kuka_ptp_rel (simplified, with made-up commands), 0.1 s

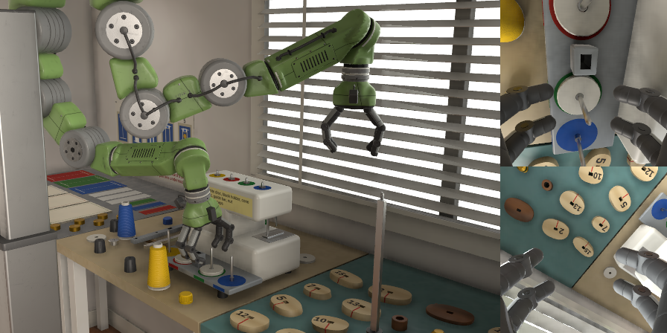R joints 35 12 88 18 111 159 -52, 476 -479 362, 0 1 -100, -60 80 0, 72, tips 18 -49 146, 18 40 142, -18 40 142, -18 -40 142. L joints -69 -1 36 62 132 113 32, 287 -208 83, 20 0 -98, 98 1 20, 56, tips 19 35 136, 18 -36 136, -18 -36 136, -18 37 136. Torso joints 827. Base. Camera -571 -1255 606, 67 71 -22, 73 -69 1

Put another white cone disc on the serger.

R: PTP_REL {A1 -0.96, A2 -0.94, A3 -0.96, A4 1.28, A5 1.45, A6 -1.63, A7 -1.49}
R: GRIP(61.4)
R: SET_thumb({thumb_x 0.0, thumb_y 2.8, thumb_z -3.8})
R: SET_index({index_x 0.0, index_y -0.2, index_z -1.5})
R: SET_middle({middle_x 0.0, middle_y -0.2, middle_z -1.5})
R: SET_ring({ring_x 0.0, ring_y 0.2, ring_z -1.5})
L: PTP_REL {A1 1.08, A2 -4.35, A3 2.92, A4 3.85, A5 -0.93, A6 3.32, A7 -1.35}
L: GRIP(56.4)
